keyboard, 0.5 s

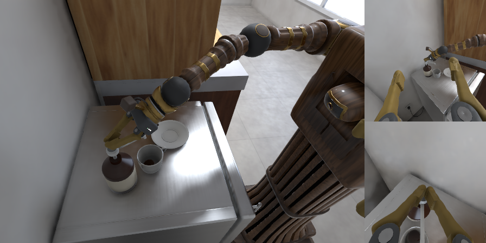R -160 399 304, -76 52 -39, -45 1 89, 0. L 233 186 122, -88 12 47, 46 -8 88, 100. Camera 1453, 4 72 70, 100 -5 0

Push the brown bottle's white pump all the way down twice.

R> f31
